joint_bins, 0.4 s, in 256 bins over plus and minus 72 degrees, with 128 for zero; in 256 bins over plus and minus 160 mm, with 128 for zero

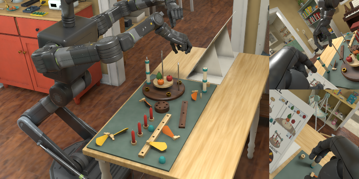R joints 109 -7 -89 73 67 -66 75, 532 225 220, 2 25 -97, 96 27 9, 34, tips 15 22 124, 24 71 125, 6 72 125, -10 40 66, -21 39 60. L joints 117 98 -95 89 148 -73 -60, 402 452 260, 25 -46 -85, -55 66 -51, 15, tips 15 -26 124, 16 -68 125, 6 -44 74, -10 -40 66, -21 -39 60. Torso joints 212. Base. Camera 1084 -1247 955, -42 74 -52, 89 45 -8

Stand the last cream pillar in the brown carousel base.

117 128 132 97 133 146 109 90 128 128 128 128 128 128 128 128 128 128 128 128 128 128 128 128 128 128 128 128 128 128 38 128 128 128 128 128 128 128 128 128 128 128 128 128 128 128 127 128 128 128
